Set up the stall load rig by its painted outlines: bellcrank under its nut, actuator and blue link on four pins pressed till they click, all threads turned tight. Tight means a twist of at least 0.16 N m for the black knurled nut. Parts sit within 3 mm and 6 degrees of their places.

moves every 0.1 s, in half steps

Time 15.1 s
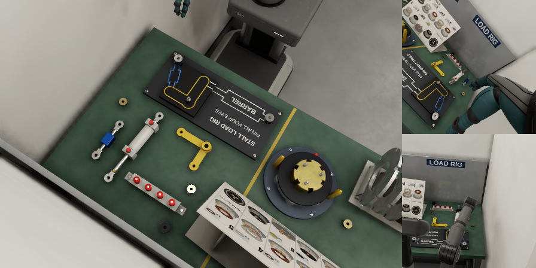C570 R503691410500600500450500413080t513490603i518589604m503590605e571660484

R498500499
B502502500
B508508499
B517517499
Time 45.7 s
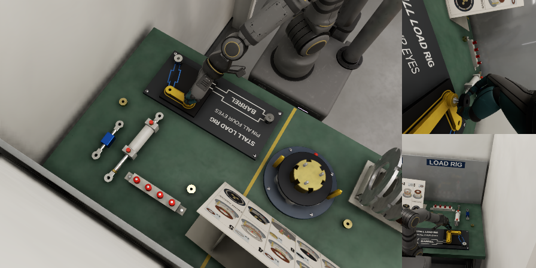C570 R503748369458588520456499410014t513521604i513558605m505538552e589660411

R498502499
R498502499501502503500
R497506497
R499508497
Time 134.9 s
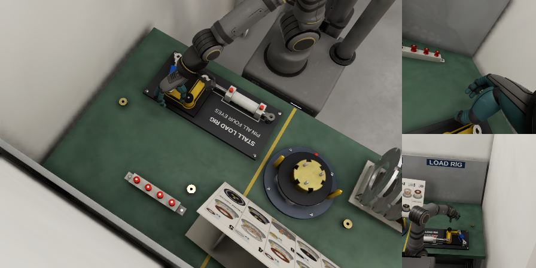C570 R490741361505598479402500478040t513513605i518565606m503566605e574661410

R502500374511456505500
R502500374511456505500
R502500374510454507500
R502500374510454507500
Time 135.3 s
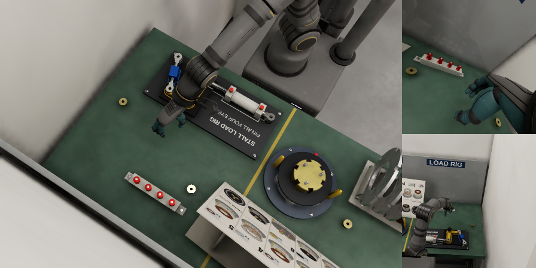C570 R491741339507599488411501453040t513513605i518565606m503566605e563664404

R502500374509454509500
R504500375509456509500
R504502375508456510500
R503506376507456510500
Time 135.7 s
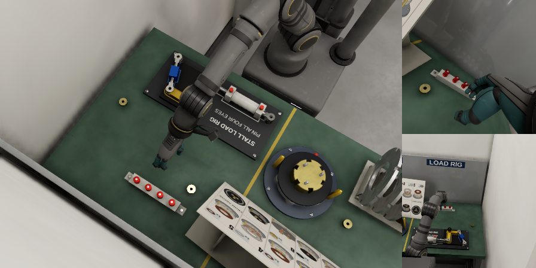C570 R491741317504600496428501431040t513513605i518565606m503566605e552671395

R502512378507456510500
R502522389503458508500
R502532404500464504500
R501538435499476502500
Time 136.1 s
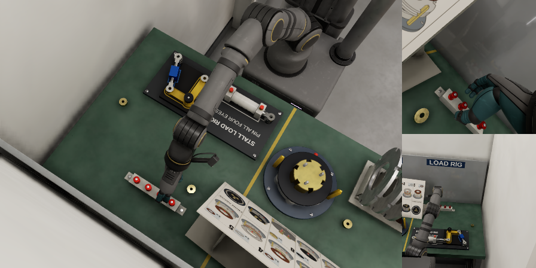C570 R492745295500600501450501414040t513513605i518565606m503566605e544683384

R499538462498486499500
R500526485
hold
R498502499
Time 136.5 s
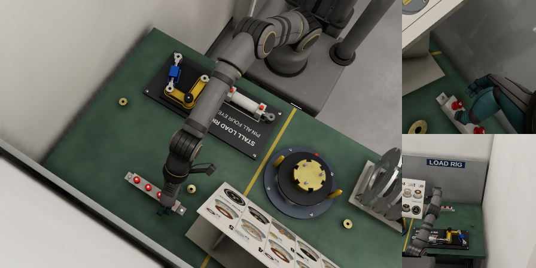C570 R492750290500600500455500411040t513513605i518565606m503566605e541688380

hold
hold
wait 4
R502512501t500506500i500494500m500495500
R502524501
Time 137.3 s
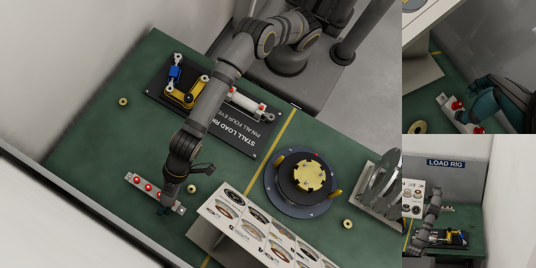C570 R492750290500600500455500411038t513514605i518564606m503565605e541689380

R502532501t500506500i500494500m500495500
R501532503t500505500i500494500m500495500
R502526501t500505500i500494500m500495500
R499518502t500505500i500494500m500495500
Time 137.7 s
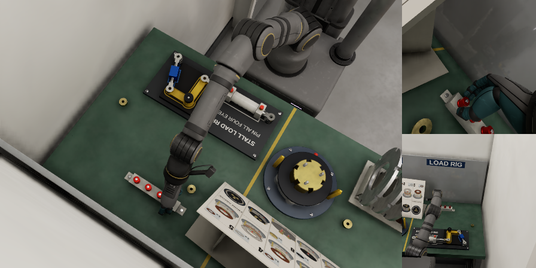C570 R492755290500600500455500411025t513520605i518557606m503559605e541690380

Rt500505500i500494500m500495500
Rt500505500i500494500m500495500
R500500500t500505500i500494500m500495500
Rt500506499i500499499m500495500
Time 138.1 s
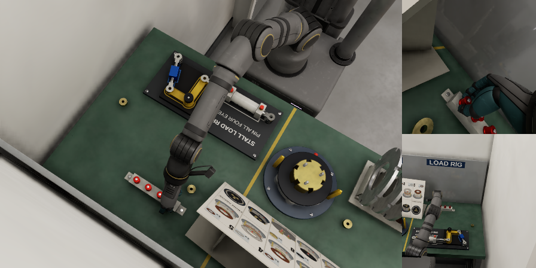C570 R492757290500600500455500411012t513526605i518551606m503552605e540690380

Rt500501500m500495500
Rm500495500
Rt500504499i499496499m500500499
Rt501511497i499492498m500499499
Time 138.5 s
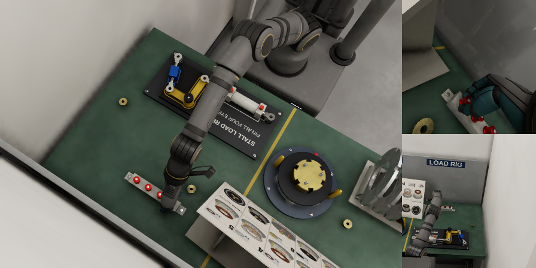C570 R492757290500600500455500411010t513527605i518551605m503548606e540690380

Rt501514495i499491497m500498498
R500496500t501513496m500497498
R500476500t501512496i500491497m500496498
R500450504
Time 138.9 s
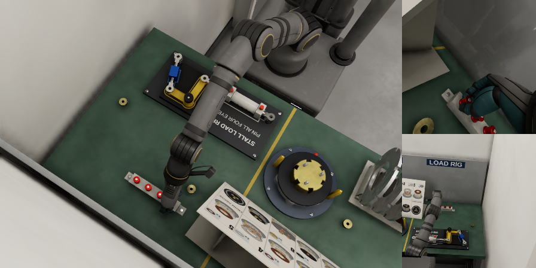C570 R492756290500600500455500411008t513529604i518550605m503549605e540690380

R503416519499498502500
R508398541500496500500
R515404573500492500500t501512496i499490497
R524428601500488500500t502513495m501496498
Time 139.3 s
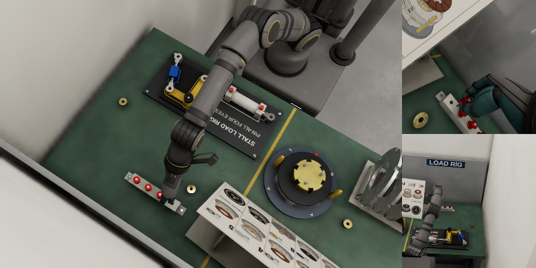C570 R493741296500600500457500410008t512529604i519550606m503549605e543682386

R527458624500486500500t502515495i498489496m501495498
R531480635500486500500t502516495i498488496
R530494638501486498500
R531500639501486498500t502516494i499488495
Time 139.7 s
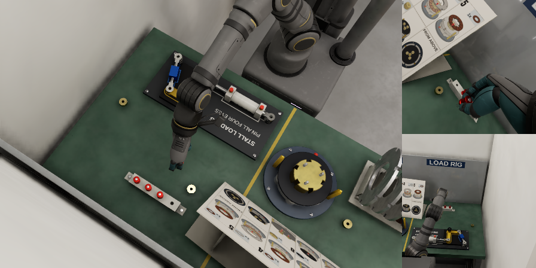C570 R498735318499600499464499407008t512529604i518550606m503549605e551669404

R531502639503486499500
R531502639503486499500
R531502639503486499500
R531504639502484496500
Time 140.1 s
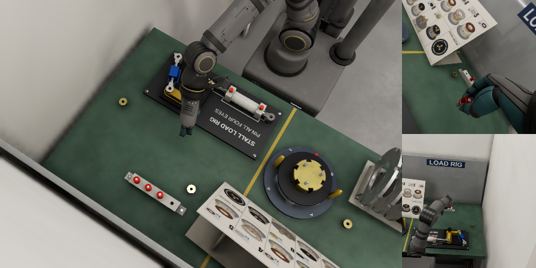C570 R504735342499600500472499404008t512529604i518550606m503549605e566662414

R532504637501484498500
R531504635501484498500
R531502635500486500500
R529504634498486499500
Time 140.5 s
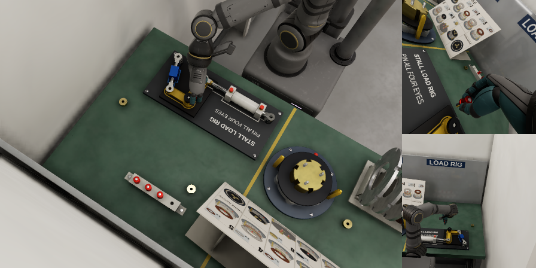C570 R509736365499600500481500402007t512529604i518550606m503549605e583661405

R528514627498486499500
R524524612501488498500
R517534580501492498500
R511536549501494498500
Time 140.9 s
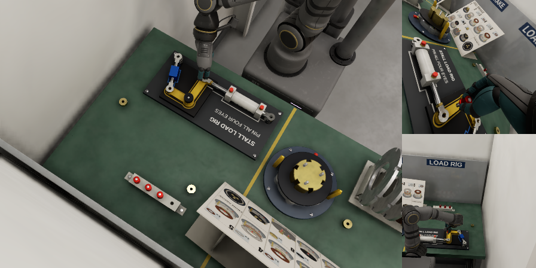C570 R514740385499600499488499401007t512529604i518550606m503549605e585661405

R505526522
R500514509
hold
hold
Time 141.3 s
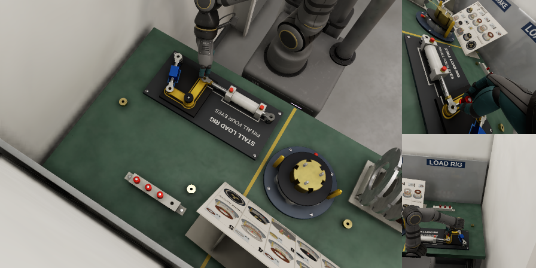C570 R514743388500600499489499401007t512529604i518550606m503549605e583660407

hold
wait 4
R500502500499500502500
R499506502496500505500
R501510503493500506500
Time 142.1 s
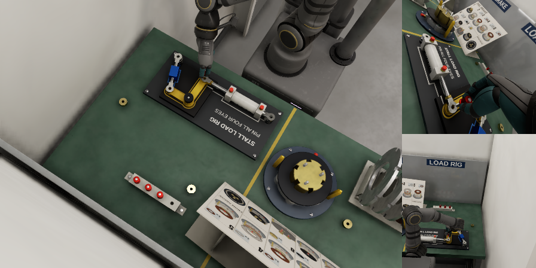C570 R514744388498600498489498401007t512529604i518550606m503549605e583660406

R501514503
R500514500
R498514499
R498514499
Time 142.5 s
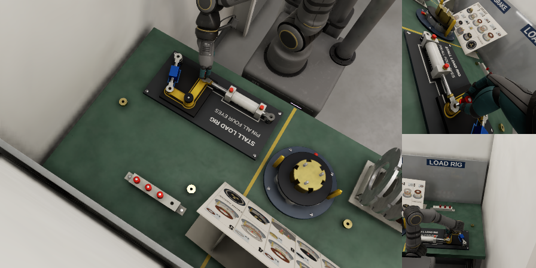C570 R514746388497600496489496401007t512529604i518550606m503549605e582660408

R498514499
R500514500
R498512499
R498510499
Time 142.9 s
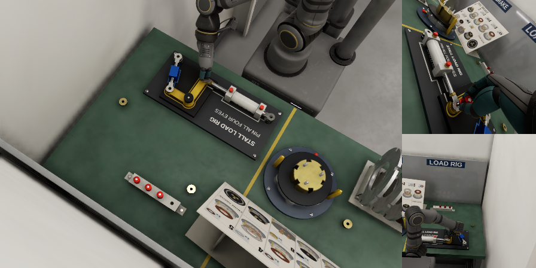C570 R514748388497600496489496401008t512529604i518550605m503549605e581660409

R498510499
R499512502
R499512502t502515495m500494497
hold
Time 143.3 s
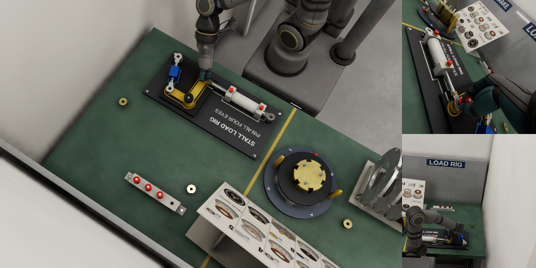C570 R514750388497600496489496401008t512529604i518550605m503549605e580660410

R498506499
R498504499
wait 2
R498508499
R500514500
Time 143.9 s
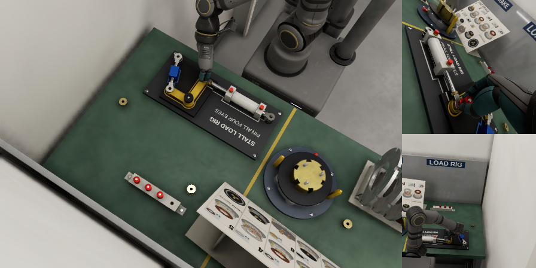C570 R514750388497600496489496401007t512529604i518550605m503549605e579660410

R500518500
R500520500
R498522499
R498522499
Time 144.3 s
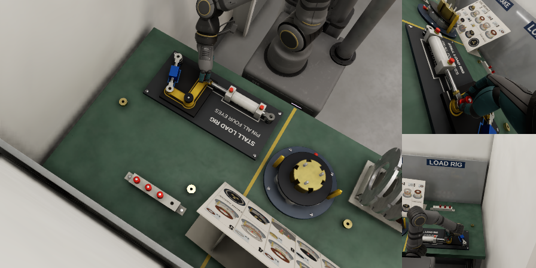C570 R514752388497600496489496401007t512529604i518550605m503549605e578660412

R497516501
hold
R499508502
R499502502
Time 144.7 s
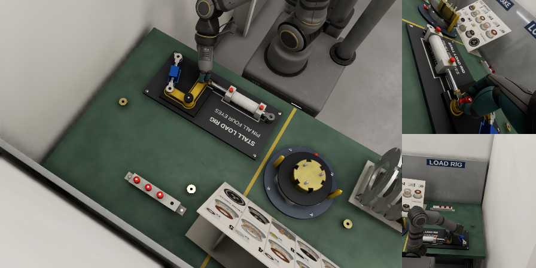C570 R514753388497600496489495401007t512529604i518550605m503549604e578660412

R500496500
R498494499
R498494499
hold
hold
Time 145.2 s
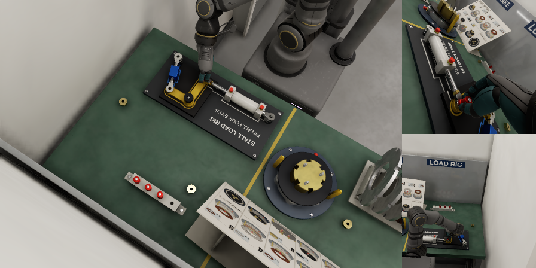C570 R514752388497600496489496401007t512529604i518550605m503549605e578660411

Rt501512496i500491497m501496499
R499498502t500504499i500497499m500499500
R499500502t500499500i500501500m500501500
Rt500499500i499501500
R498500499t500498500i499501500m500502500
R498496499t500498500i500502500m500503500
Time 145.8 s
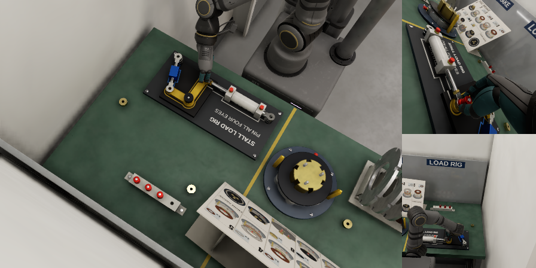C570 R514752388497600496489496401012t512527605i517553606m503551605e578660411

R498478499t500494500i500505500m500506500
R498458495t500490500i500511499m500511500
R489444466500506500500t500488500i500511500m500512500e530502463
R478442433501512498500i500508500e524502467
